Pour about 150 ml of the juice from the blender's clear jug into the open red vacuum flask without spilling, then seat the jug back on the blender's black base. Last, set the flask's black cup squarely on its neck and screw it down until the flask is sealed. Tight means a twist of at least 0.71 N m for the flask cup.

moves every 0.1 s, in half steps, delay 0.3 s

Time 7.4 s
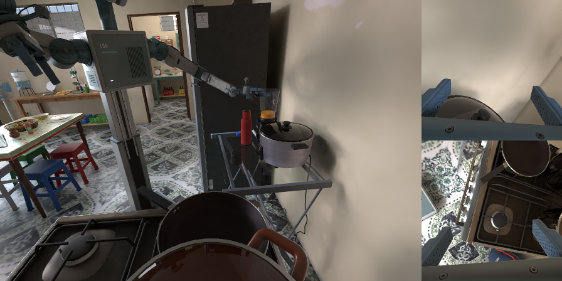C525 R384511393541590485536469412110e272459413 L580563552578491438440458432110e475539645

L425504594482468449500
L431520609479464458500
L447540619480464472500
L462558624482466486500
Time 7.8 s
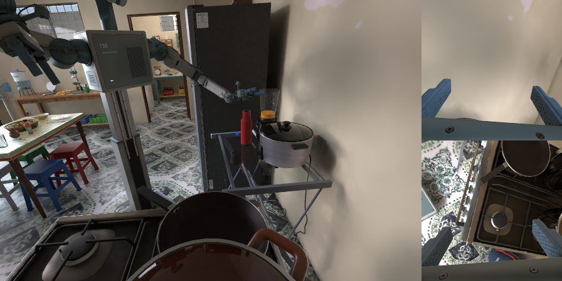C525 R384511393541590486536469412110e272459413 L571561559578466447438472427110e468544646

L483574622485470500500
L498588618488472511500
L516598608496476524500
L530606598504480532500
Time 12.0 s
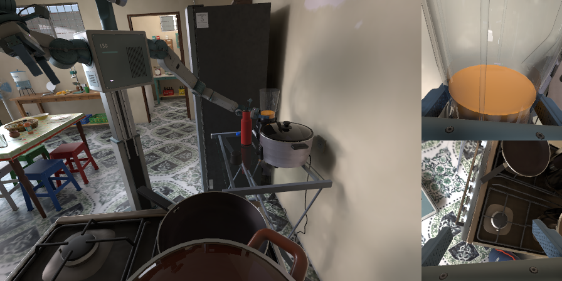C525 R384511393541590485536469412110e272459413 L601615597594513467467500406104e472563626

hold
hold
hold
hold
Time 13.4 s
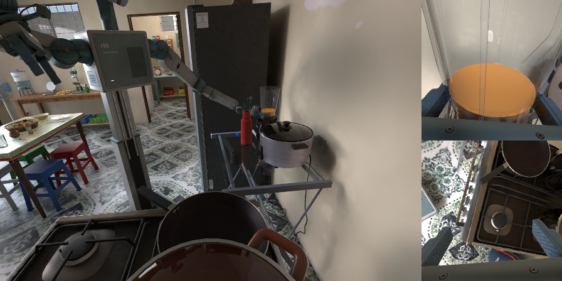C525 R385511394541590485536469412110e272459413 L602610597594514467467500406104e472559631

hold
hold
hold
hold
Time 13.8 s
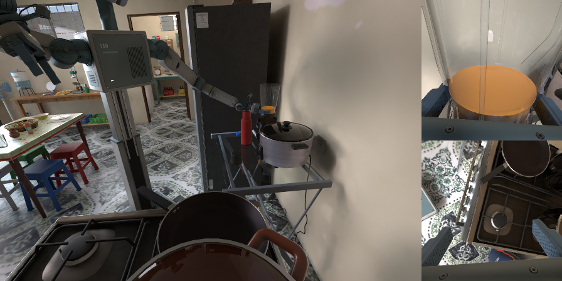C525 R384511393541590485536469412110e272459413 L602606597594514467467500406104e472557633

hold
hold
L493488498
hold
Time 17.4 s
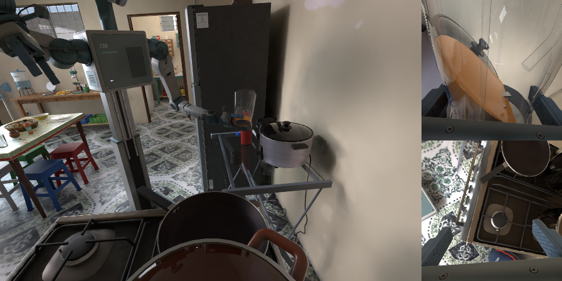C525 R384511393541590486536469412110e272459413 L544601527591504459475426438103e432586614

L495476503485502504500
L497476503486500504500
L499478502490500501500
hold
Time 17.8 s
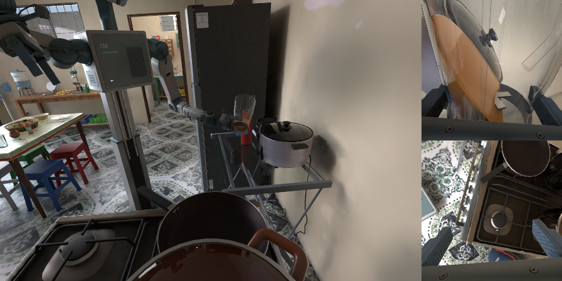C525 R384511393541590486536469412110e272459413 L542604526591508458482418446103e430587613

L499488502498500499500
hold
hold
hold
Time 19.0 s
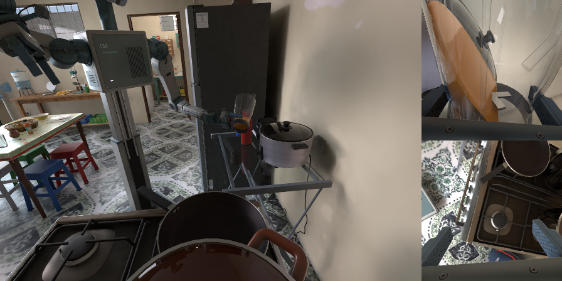C525 R384511393541590486536469412110e272459413 L542601527590507458484414452103e431586615

L499490502496500499500
L499486502494502500500
L499484502494502502500
L499480504492500502500
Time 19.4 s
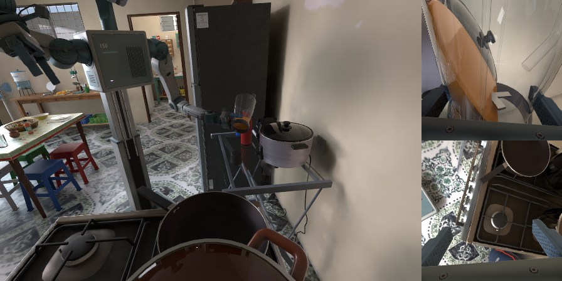C525 R384511393541590486536469412110e272459413 L542601527590507458484413453103e431586615

L500478506490500503500
L500476506488500503500
L498474507486500504500
L498474507486500502500
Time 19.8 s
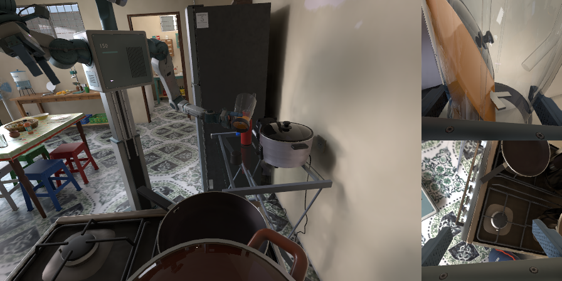C525 R384511393541590486536469412110e272459413 L543600527590506457485411456103e431585616

L498474507486500502500
L500476506486500502500
L500476506488500503500
L500478506488500503500
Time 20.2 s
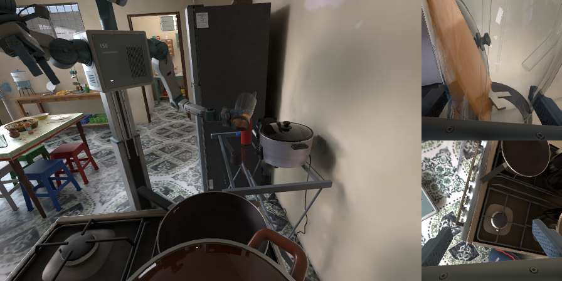C525 R384511393541590486536469412110e272459413 L543597528590505457488408463103e433584618

L499478504490500503500
L497480505492500502500
L497482503
L497486503496500499500
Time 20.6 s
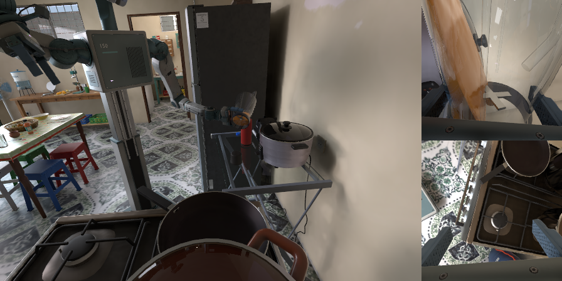C525 R384511393541590486536469412110e272459413 L543594528590504456490405470103e434583620

L499488502
hold
hold
hold
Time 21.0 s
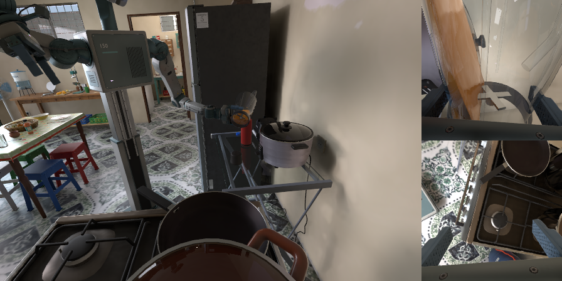C525 R384511393541590486536469412110e272459413 L543592529590504456491404474103e435582621

hold
L496492501
hold
hold
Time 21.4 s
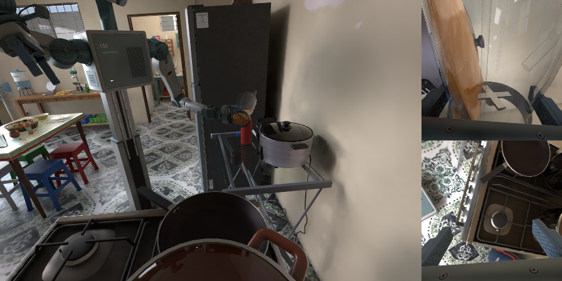C525 R384511393541590486536469412110e272459413 L543592529590503456491403476103e435582621

L497494503500500500500
hold
hold
L498492501
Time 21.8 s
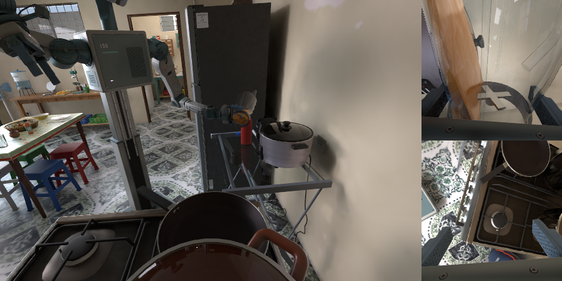C525 R384511393541590486536469412110e272459413 L543592529590503456491403476103e435582621

hold
hold
hold
hold
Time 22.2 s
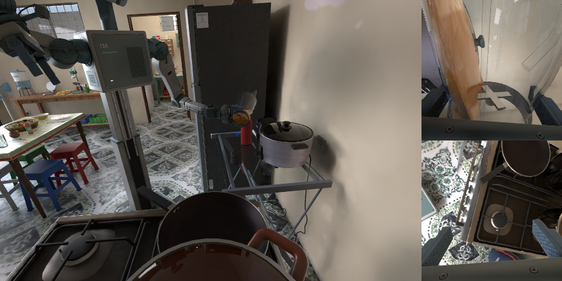C525 R384511393541590486536469412110e272459413 L543592529590504456492403476103e435582622

hold
L497492503
hold
hold
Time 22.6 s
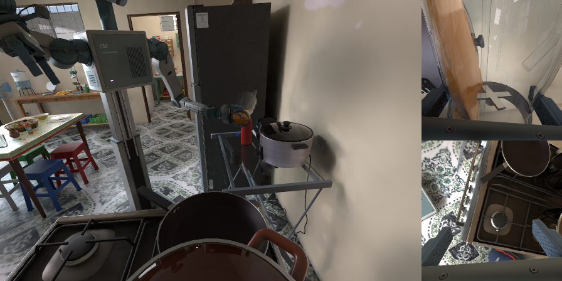C525 R384511393541590486536469412110e272459413 L543591529590503456492403476103e435582621

hold
L499494502499500498500
hold
hold
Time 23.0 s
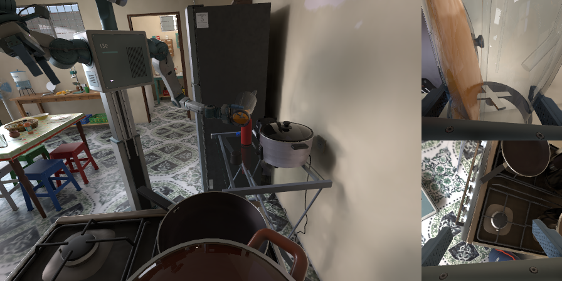C525 R384511393541590486536469412110e272459413 L543591529590503456492403476103e435582622

hold
L496492501
hold
hold
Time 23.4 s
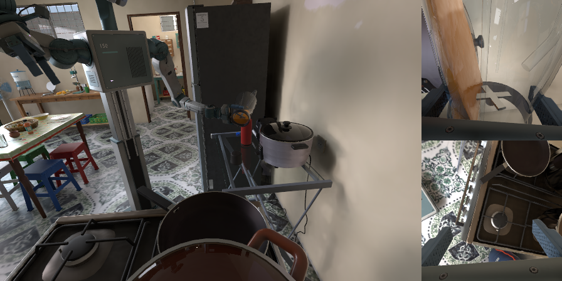C525 R384511393541590486536469412110e272459413 L543591529590503456492403477103e435582622

hold
hold
hold
hold
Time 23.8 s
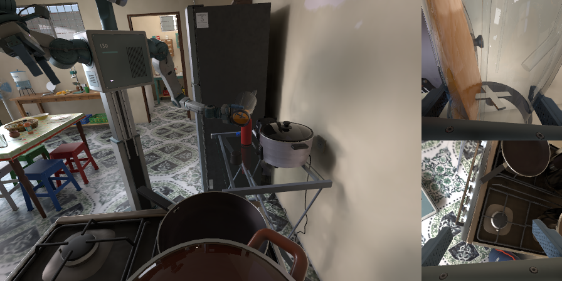C525 R384511393541590486536469412110e272459413 L543591529590503456492403477103e435582622

hold
hold
hold
hold
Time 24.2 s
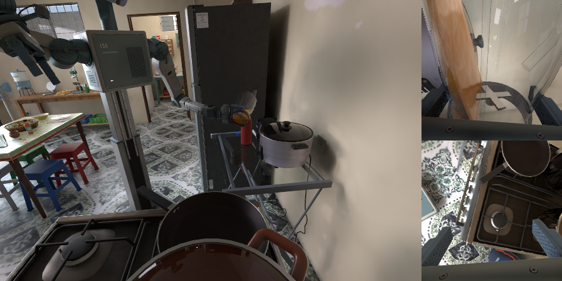C525 R384511393541590486536469412110e272459413 L543591529590503456492403477103e435582622

L499492502499500498500
hold
hold
hold
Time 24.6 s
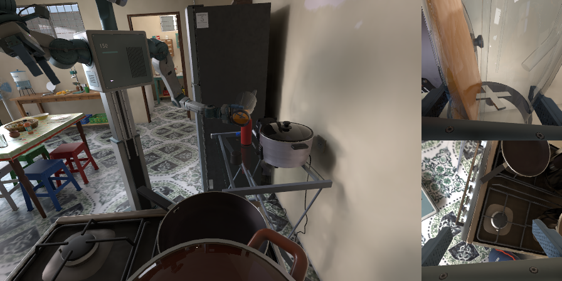C525 R384511393541590486536469412110e272459413 L543591529590503456492403477103e435582622

hold
hold
hold
hold
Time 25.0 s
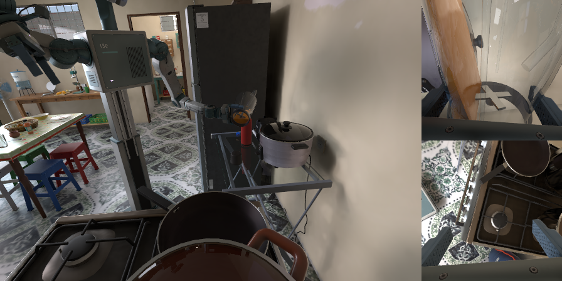C525 R384511393541590486536469412110e272459413 L543591529590503456492403478103e435582622

L496492501
L494492502502500499500
hold
hold
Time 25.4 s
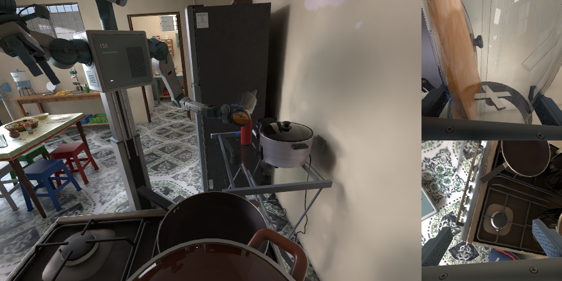C525 R384511393541590486536469412110e272459413 L543591529590503456492403478103e435582622

hold
L499492502
L499492502499500498500
hold
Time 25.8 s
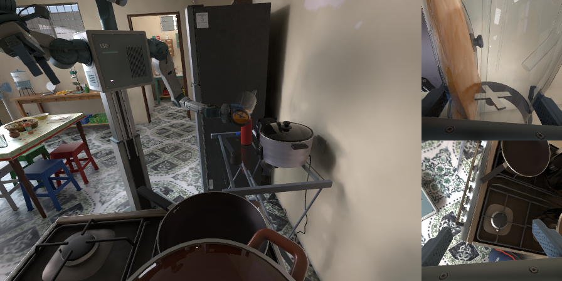C525 R384511393541590486536469412110e272459413 L543591529590503456493403477103e435582622

hold
hold
hold
hold
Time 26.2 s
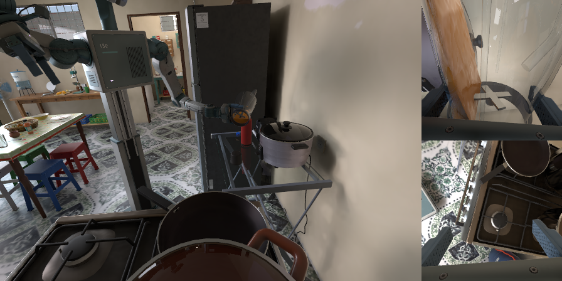C525 R384511393541590486536469412110e272459413 L543590529590503456493403478103e435582622

hold
hold
hold
hold
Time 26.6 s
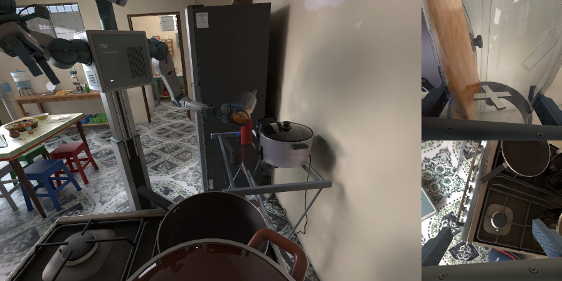C525 R384511393541590486536469412110e272459413 L543590529590503456493403478103e435582622

hold
hold
L497492503500500500500
hold
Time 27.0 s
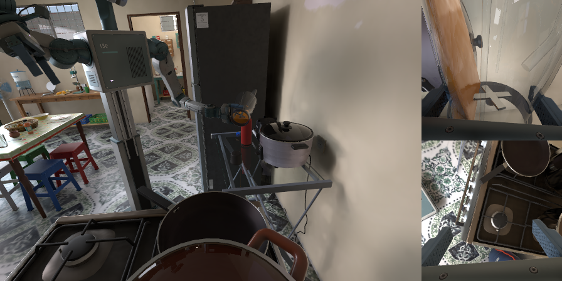C525 R384511393541590486536469412110e272459413 L543590529590503456493403478103e435582622

hold
hold
L498494501
hold
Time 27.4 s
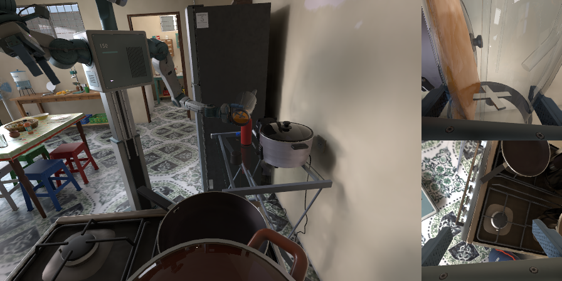C525 R384511393541590486536469412110e272459413 L543590529590503456493403479103e435581622

hold
hold
hold
L497492503
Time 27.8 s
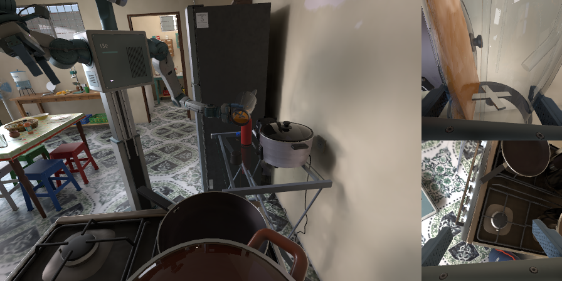C525 R384511393541590486536469412110e272459413 L543590529590503456493402479103e435581622

L497492503499500498500
hold
hold
hold
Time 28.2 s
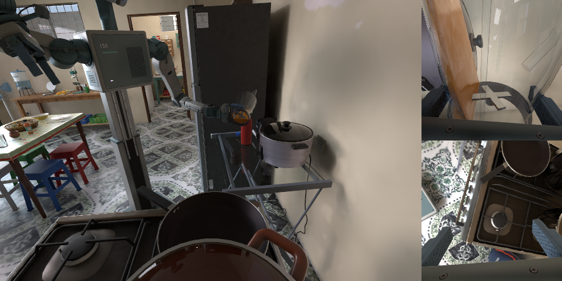C525 R384511393541590486536469412110e272459413 L543590529590503456493402479103e435581622

hold
hold
hold
hold
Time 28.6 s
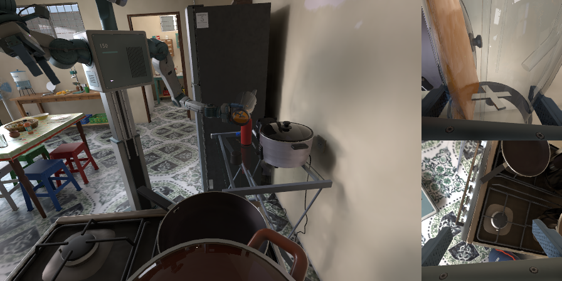C525 R384511393541590486536469412110e272459413 L543590529590503456493402480103e435581622

L498492501
hold
hold
hold
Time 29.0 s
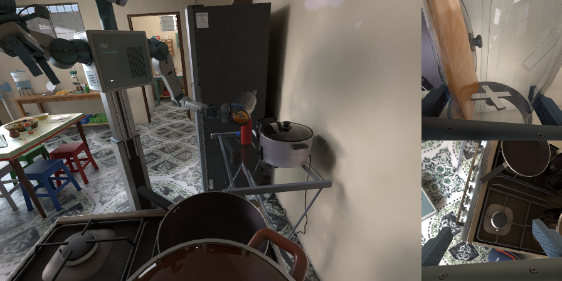C525 R384511393541590486536469412110e272459413 L543590529590503456493402480103e435581622

hold
L497494503499500498500
hold
L497494503
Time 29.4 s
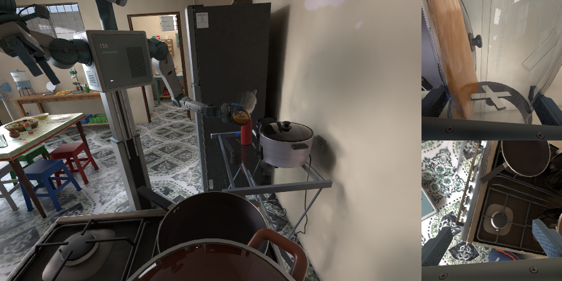C525 R384511393541590486536469412110e272459413 L543590529590503456493402480103e435581622

hold
hold
hold
hold
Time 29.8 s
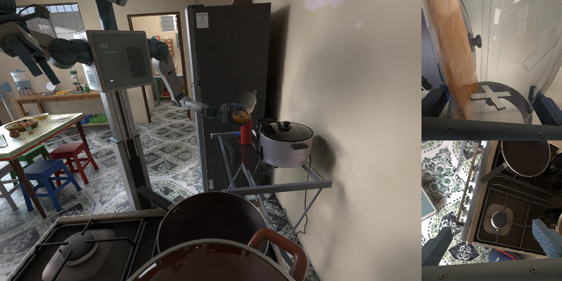C525 R384511393541590486536469412110e272459413 L543589529590503456493402480103e435581622

hold
L499492502
hold
L498492501500500500500
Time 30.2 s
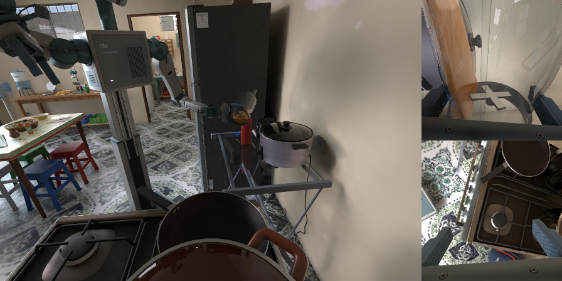C525 R384511393541590486536469412110e272459413 L543589529590503456493402480103e435581622

hold
hold
L497494503
hold
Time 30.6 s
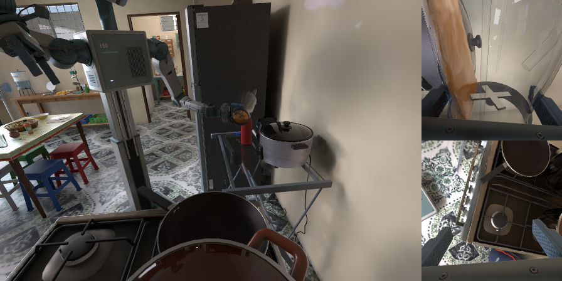C525 R384511393541590486536469412110e272459413 L543589529590503456493402480103e436581622

L497494503
hold
hold
hold
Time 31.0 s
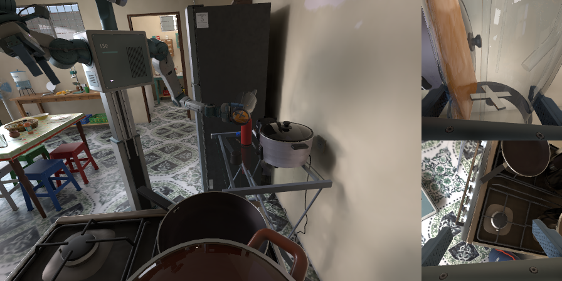C525 R384511393541590486536469412110e272459413 L543589529590503456494402481103e436581622

hold
L499492502499500498500
L499492504
L499492504499500496500
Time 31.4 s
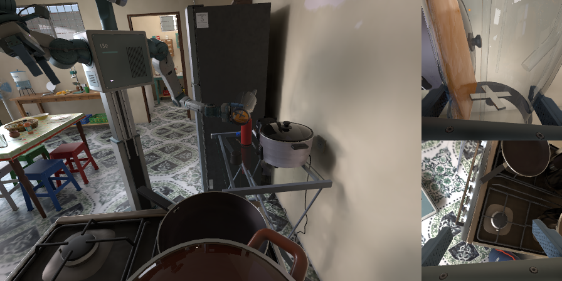C525 R384511393541590486536469412110e272459413 L543589529590503456494402481103e436581623

hold
L499494502
hold
hold
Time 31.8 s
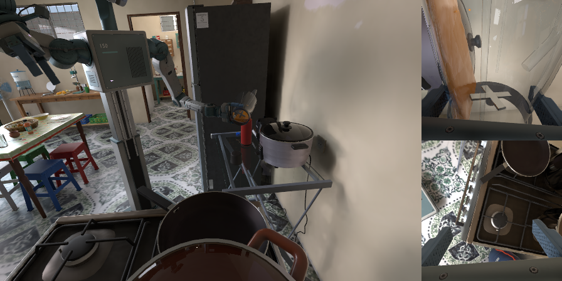C525 R384511393541590486536469412110e272459413 L543589529590503456494402482103e436581623

hold
L497494503500500500500
hold
hold
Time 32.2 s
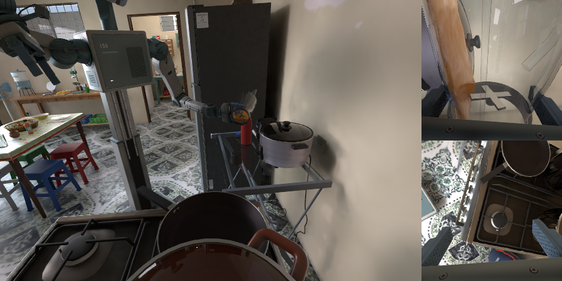C525 R384511393541590486536469412110e272459413 L543589529590502456493402482103e436581623

L498494501
hold
L498492501
hold
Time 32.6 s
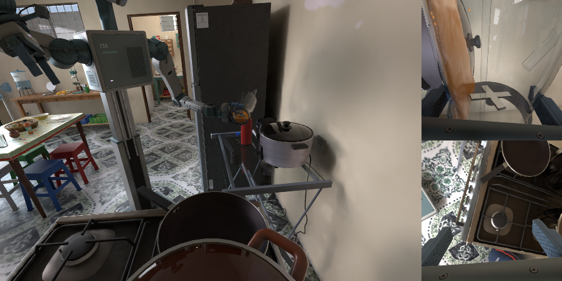C525 R384511393541590486536469412110e272459413 L543589529590502456494402482103e436581623

hold
hold
hold
L497494503499500498500
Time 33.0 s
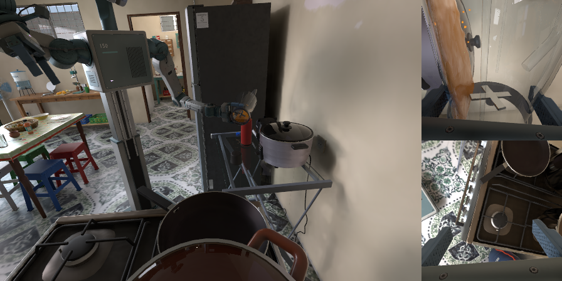C525 R384511393541590486536469412110e272459413 L543588529590502456494402482103e436581623

hold
hold
L498494501
hold
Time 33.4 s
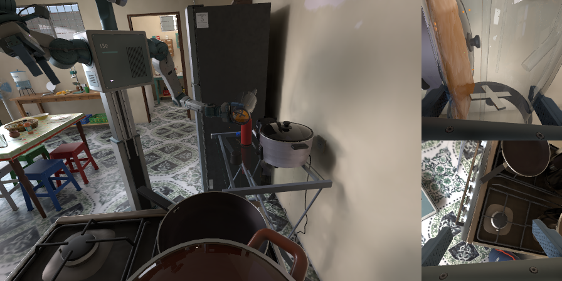C525 R384511393541590486536469412110e272459413 L543588529590502456494402483103e436581623

hold
L499494502
hold
hold
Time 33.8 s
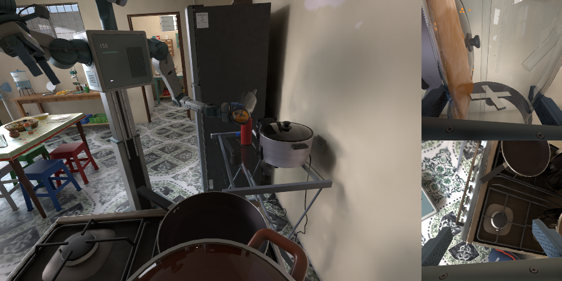C525 R384511393541590486536469412110e272459413 L543588529590502456494402483103e436581623

hold
hold
L497494503500500500500
hold
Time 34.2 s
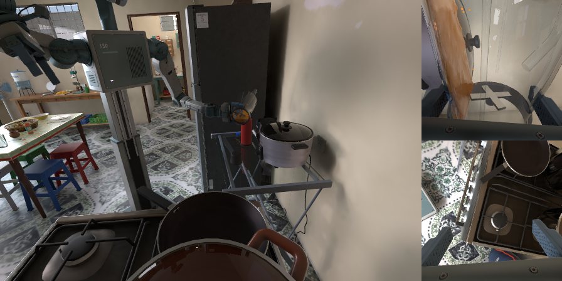C525 R384511393541590486536469412110e272459413 L543588529590502456494402483103e436581623

L499492502
hold
hold
hold
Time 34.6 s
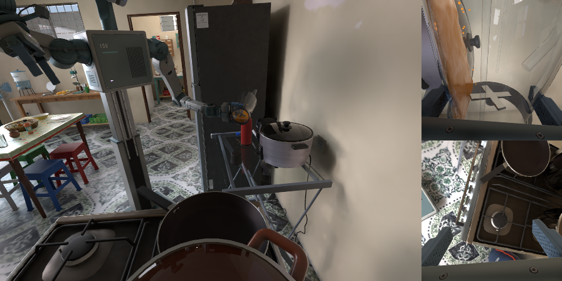C525 R384511393541590486536469412110e272459413 L543588529590502456494402483103e436581623

L496494501
hold
hold
hold
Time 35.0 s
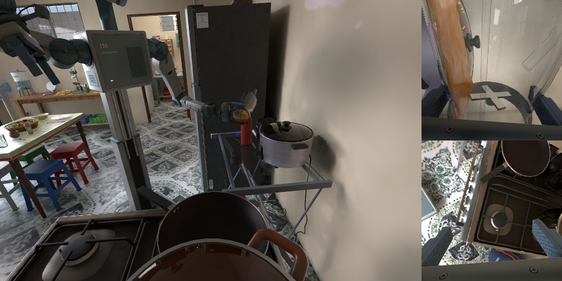C525 R384511393541590486536469412110e272459413 L543588529590502456495401484103e436581623

L497494503
L497494503499500498500
hold
hold
